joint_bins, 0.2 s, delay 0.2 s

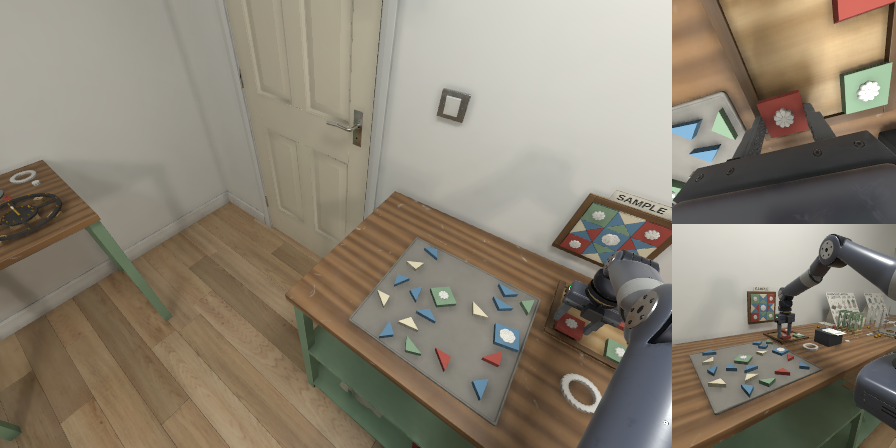R joints 2 73 41 -1 65 -4, 696 -20 40, 1 -1 -100, 4 -100 1, 56. Torso joints 541. Base. Camera 5 206 771, 55 46 -70, 65 -76 0

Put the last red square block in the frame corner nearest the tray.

128 129 129 128 126 128 117 128 128 128 128
